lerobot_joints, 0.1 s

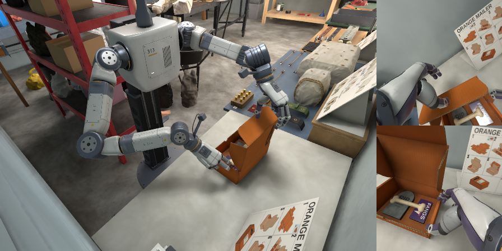R joints 39 41 -55 108 38 -54 68, 553 -78 870, -1 51 -86, 100 -1 -2, 73, tips 23 3 124, 25 91 125, 6 92 125, -10 41 65, -21 39 58. L joints 75 21 -59 86 46 -87 55, 662 49 1066, 0 -13 -99, -100 0 0, 63, tips 15 -8 125, 24 -86 125, 6 -86 125, -10 -40 66, -21 -39 60. Torso joints 707. Base. Camera 901 -546 1555, -57 51 -65, 70 72 -5
{"right_j1.pos": 38.6, "right_j2.pos": 40.5, "right_j3.pos": -55.1, "right_j4.pos": 107.6, "right_j5.pos": 37.8, "right_j6.pos": -54.0, "right_j7.pos": 68.3, "right_grip.pos": 76, "right_thumb_x.pos": 22.6, "right_thumb_y.pos": 3.1, "right_thumb_z.pos": 124.0, "right_index_x.pos": 24.7, "right_index_y.pos": 90.9, "right_index_z.pos": 124.9, "right_middle_x.pos": 6.3, "right_middle_y.pos": 91.5, "right_middle_z.pos": 125.2, "right_ring_x.pos": -9.7, "right_ring_y.pos": 40.5, "right_ring_z.pos": 64.7, "right_little_x.pos": -21.2, "right_little_y.pos": 39.3, "right_little_z.pos": 58.3, "left_j1.pos": 74.9, "left_j2.pos": 20.5, "left_j3.pos": -58.6, "left_j4.pos": 85.7, "left_j5.pos": 45.8, "left_j6.pos": -87.0, "left_j7.pos": 55.2, "left_grip.pos": 65, "left_thumb_x.pos": 15.0, "left_thumb_y.pos": -8.1, "left_thumb_z.pos": 124.6, "left_index_x.pos": 24.0, "left_index_y.pos": -85.7, "left_index_z.pos": 125.0, "left_middle_x.pos": 6.0, "left_middle_y.pos": -85.8, "left_middle_z.pos": 125.3, "left_ring_x.pos": -9.6, "left_ring_y.pos": -39.8, "left_ring_z.pos": 65.9, "left_little_x.pos": -21.5, "left_little_y.pos": -38.8, "left_little_z.pos": 59.6, "t1.pos": 706.6, "forward.pos": 0.0, "left.pos": 0.0, "turn_left.pos": 0.0}

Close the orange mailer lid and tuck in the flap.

{"right_j1.pos": 38.4, "right_j2.pos": 40.0, "right_j3.pos": -55.9, "right_j4.pos": 106.2, "right_j5.pos": 37.9, "right_j6.pos": -54.1, "right_j7.pos": 67.7, "right_grip.pos": 77, "right_thumb_x.pos": 15.5, "right_thumb_y.pos": 2.9, "right_thumb_z.pos": 124.1, "right_index_x.pos": 23.4, "right_index_y.pos": 91.6, "right_index_z.pos": 125.1, "right_middle_x.pos": 6.3, "right_middle_y.pos": 90.9, "right_middle_z.pos": 125.2, "right_ring_x.pos": -9.8, "right_ring_y.pos": 40.5, "right_ring_z.pos": 64.8, "right_little_x.pos": -20.6, "right_little_y.pos": 39.3, "right_little_z.pos": 57.8, "left_j1.pos": 73.3, "left_j2.pos": 19.5, "left_j3.pos": -58.7, "left_j4.pos": 83.7, "left_j5.pos": 47.9, "left_j6.pos": -88.0, "left_j7.pos": 54.9, "left_grip.pos": 65, "left_thumb_x.pos": 15.0, "left_thumb_y.pos": -8.0, "left_thumb_z.pos": 124.6, "left_index_x.pos": 24.1, "left_index_y.pos": -85.6, "left_index_z.pos": 125.0, "left_middle_x.pos": 6.2, "left_middle_y.pos": -86.6, "left_middle_z.pos": 125.3, "left_ring_x.pos": -9.6, "left_ring_y.pos": -39.9, "left_ring_z.pos": 65.7, "left_little_x.pos": -21.1, "left_little_y.pos": -38.9, "left_little_z.pos": 58.9, "t1.pos": 705.6, "forward.pos": 0.0, "left.pos": 0.0, "turn_left.pos": 0.0}
